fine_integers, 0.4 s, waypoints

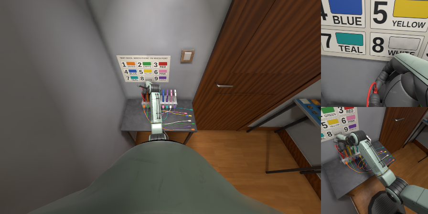R 763 171 946, 12 53 -84, 99 -17 3, 0, tips 22 43 128, 24 69 131, 8 54 76, -13 52 67. Base. Camera 102 1 1644, 58 1 -82, 2 -100 0
76316,17058,94649,-20751,-17657,-6365,0,2178,4304,12840,2424,6933,13123,836,5438,7575,-1345,5214,6730,0,0,0

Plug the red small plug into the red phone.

76206,17086,94834,-20753,-17648,-6288,0,2387,5946,12030,2759,5209,12139,839,5437,7589,-1343,5211,6738,-2,0,-2
